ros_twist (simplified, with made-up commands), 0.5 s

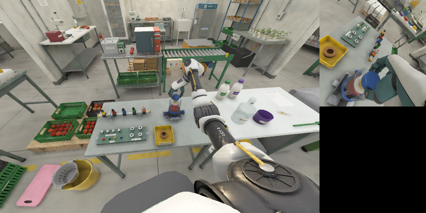R 559 -359 184, -1 0 -100, 28 96 0, 40, tips 15 19 124, 24 74 125, 6 75 125, -10 40 64, -21 40 58. Base. Head -22 46. Camera 68 -35 685, 64 -26 -72, -38 -93 0

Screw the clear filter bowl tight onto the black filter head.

twist: {linear: {x: 0.000, y: 0.000, z: -0.001}, angular: {x: -0.01, y: 0.01, z: -1.77}}
gripper: {position: 0.025}
thumb: {thumb_x: 0.001, thumb_y: 0.003, thumb_z: -0.001}
index: {index_x: 0.000, index_y: -0.003, index_z: -0.001}
middle: {middle_x: -0.002, middle_y: -0.005, middle_z: -0.001}
ring: {ring_x: 0.000, ring_y: -0.001, ring_z: -0.009}
little: {little_x: -0.001, little_y: 0.000, little_z: -0.007}
cmd_vel: {linear: {x: 0.000, y: 0.000}, angular: {z: 0.000}}
head: {pan: 0.00, tilt: 0.00}
